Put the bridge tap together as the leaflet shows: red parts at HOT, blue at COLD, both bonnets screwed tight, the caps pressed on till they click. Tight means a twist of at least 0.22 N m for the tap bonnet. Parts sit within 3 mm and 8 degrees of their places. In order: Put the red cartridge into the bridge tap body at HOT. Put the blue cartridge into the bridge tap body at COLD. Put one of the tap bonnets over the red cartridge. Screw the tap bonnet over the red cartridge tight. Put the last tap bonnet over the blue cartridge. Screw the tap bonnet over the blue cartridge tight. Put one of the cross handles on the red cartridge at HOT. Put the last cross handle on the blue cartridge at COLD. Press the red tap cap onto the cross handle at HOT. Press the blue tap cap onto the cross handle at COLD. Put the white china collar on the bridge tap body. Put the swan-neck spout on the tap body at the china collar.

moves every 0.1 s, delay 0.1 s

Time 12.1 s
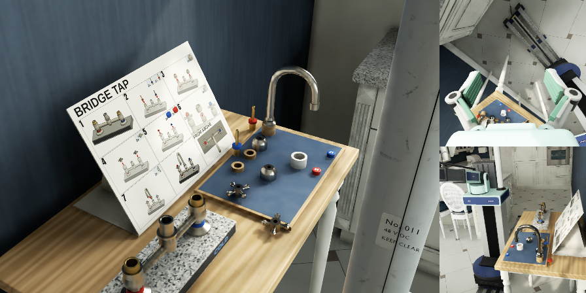C533 R688599512503600505528504404096e674548488

hold
R497495501
R493486503
R481481507
R467482513
R452487519
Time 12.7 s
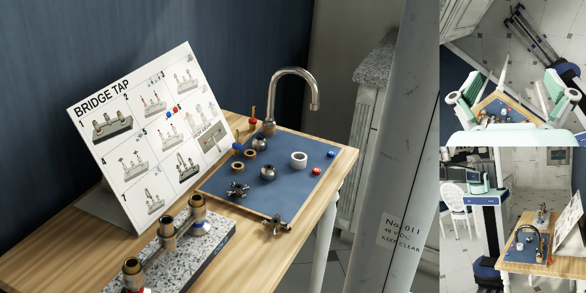C533 R685595513503600505528504404096e670544489

R441493523
R434496526
R431499527
R430499527
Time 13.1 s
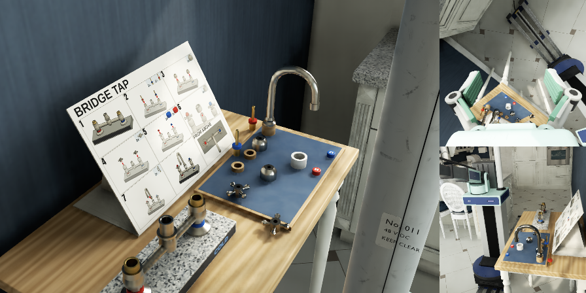C533 R668593520503600505528504404096e654543496

R430500527
R430500527
R430500528
R430500528
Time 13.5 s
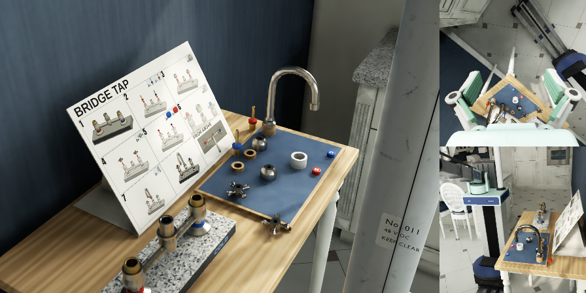C533 R649593527503600505528504404096e640543501

R430500528500500500460
R430500526500500500460
R429500525500500500460
R428500522
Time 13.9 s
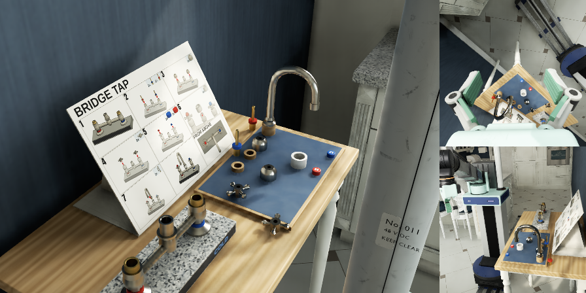C533 R628593536504600505528504404095e621543509

R427500519500500501460
R426500515500500501473
R426500511
R425500508500500500500
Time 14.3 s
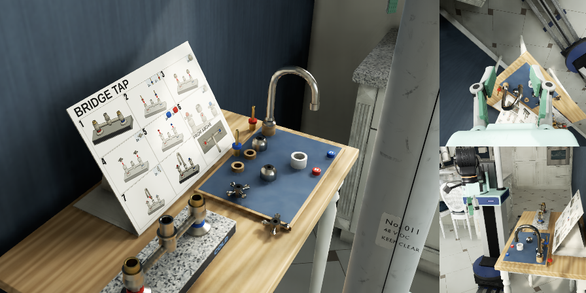C533 R606593542503600505528504404056e601543515

R425500505500500499500
R425500503500500498500
R425500502
R425500501500500498500
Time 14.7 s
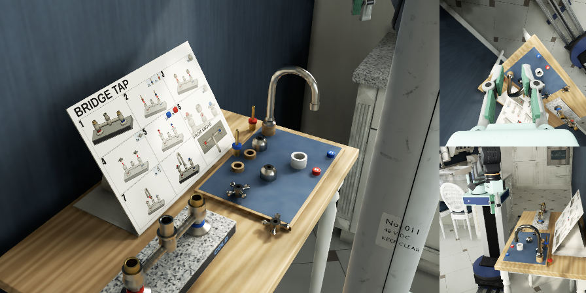C533 R580593544505600505528503404030e575543517

R425500502500500498500
R425500502500500497500
R425500502500500497500
R425501501500500497500
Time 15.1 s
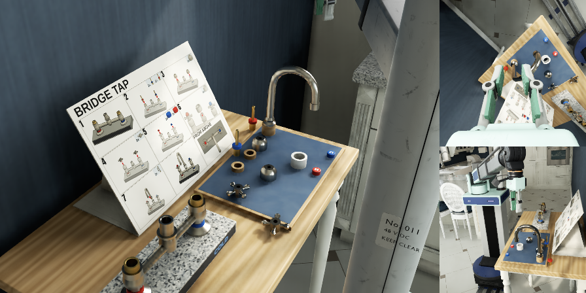C533 R560593544507600505528503404030e559543517

R425503501500500497500
R428512501
R434524502500500497500
R447540502
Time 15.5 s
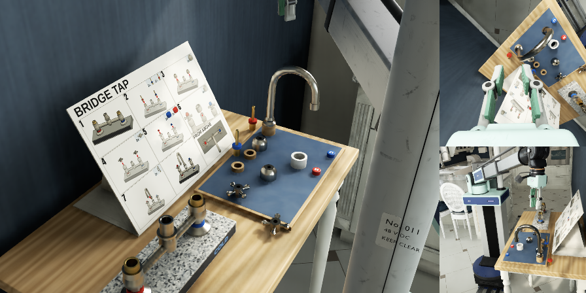C533 R537593544510599505528502404030e537543518

R463555501500500497500
R478565500
R490572500500500498500
R496574500500500498500
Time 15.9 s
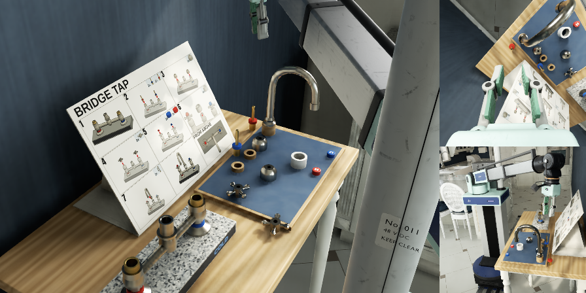C533 R523610545514599505528501404030e522561518

R499574500500500498500
R501570500500500498500
R501564500
R501555500
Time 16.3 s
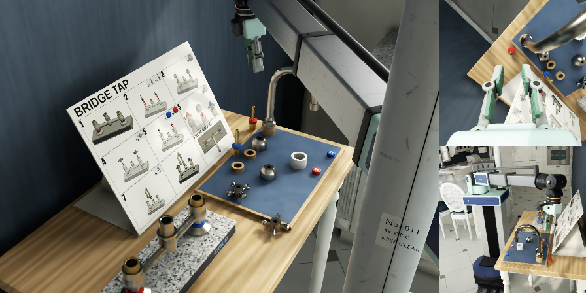C533 R522630545516599505528500404030e521576518

R500545500500500499500
R500532499
R500518500
hold
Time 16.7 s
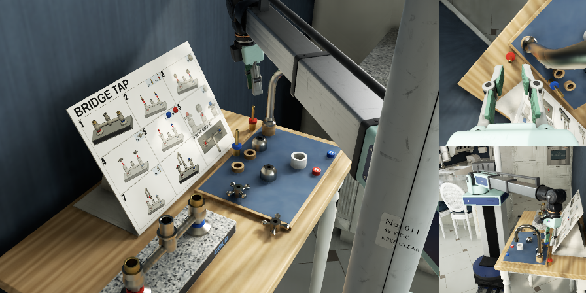C533 R522645545517599505528500404030e520590518

hold
hold
hold
R499507501
R499514502
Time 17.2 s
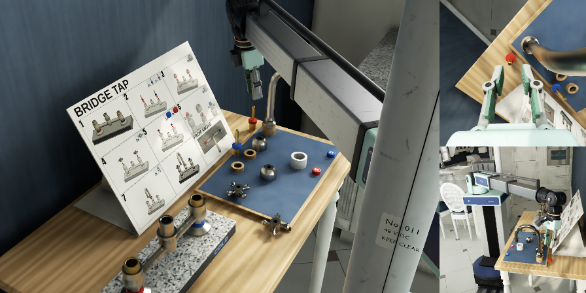C533 R523648545517598505528500404030e520592518

R498524503
R498531503
R500534503
R501534502
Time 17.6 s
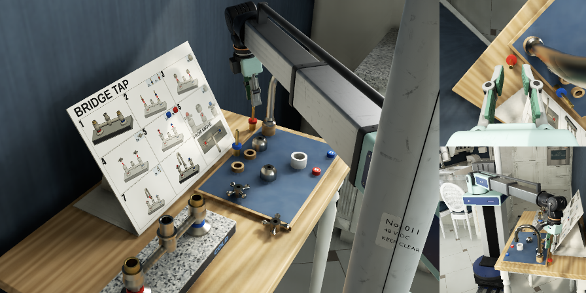C533 R522654546517598505528500404030e520597519

R502528501
R502521500
R501514500
R501508500501500500470
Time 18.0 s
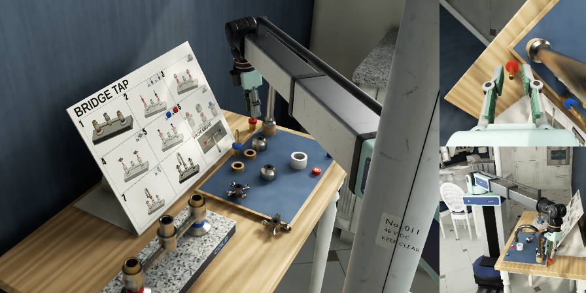C533 R523663546517598505528500404030e520605519

hold
hold
hold
hold
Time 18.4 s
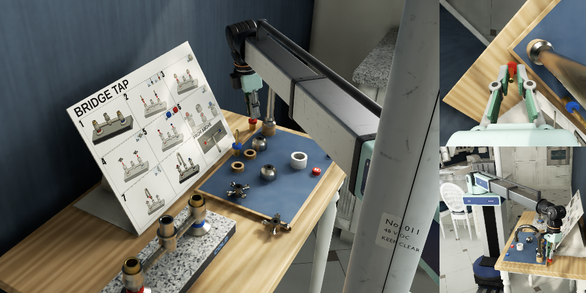C533 R523664546517598505528500404007e520607519

hold
R500498500
R499489500
R498478498
R493467489499497501500
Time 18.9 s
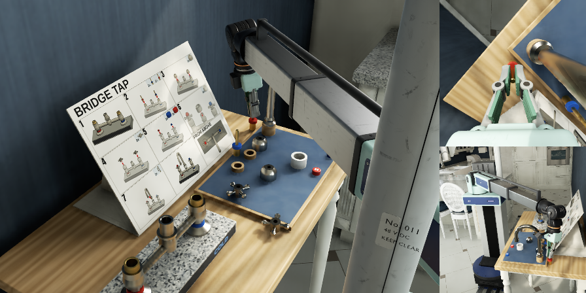C533 R523663546517598505528500404007e520607519

R487462478499493501500
R478464463498489501500
R471469452498485501500
R465477443498482501500
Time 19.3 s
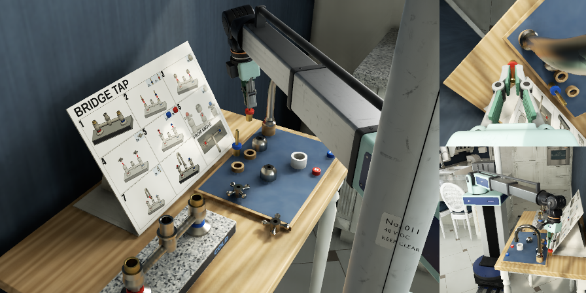C533 R519652539515599506535500406007e518597514

R463482440498480502500
R462485438498478502500
R462486437498477502500
R462487437498476502500
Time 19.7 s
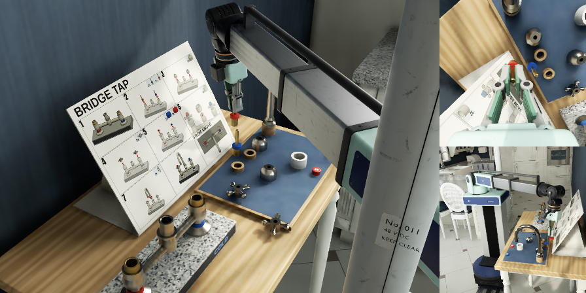C533 R506646519512599507557499418007e509590492

R462487437498475502500
R462486437498474502500
R462486437498474502500
R462486437499473502500
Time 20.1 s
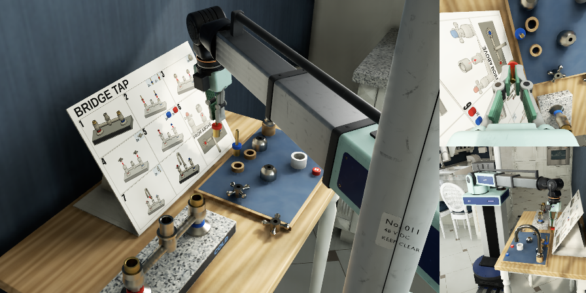C533 R496642502509599508574499433007e503588477

R463486436499472502500
R464487435499471502500
R467486434499471501500
R470486433500471501500
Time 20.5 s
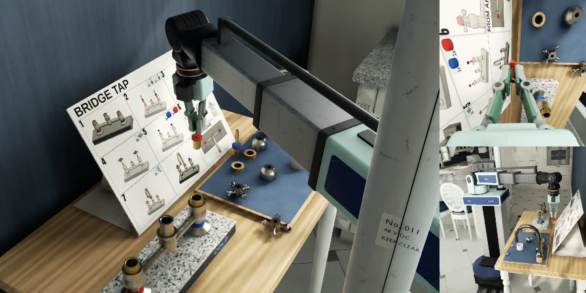C533 R485638482505599509590500457007e496584458

R474486432500471501500
R478487430501472502500
R482487429501472502500
R484486428501472501500
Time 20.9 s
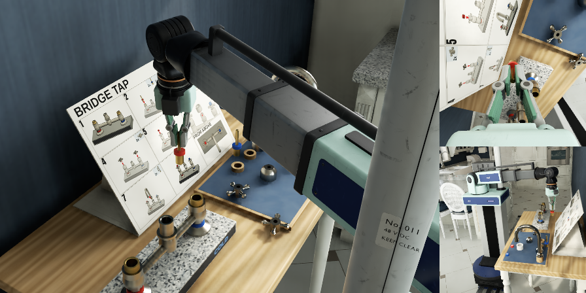C533 R476634459500599511600501490007e492580433

R485486428501472501500
R486487428501473501500
R486487428501474501500
R487486428502474501500
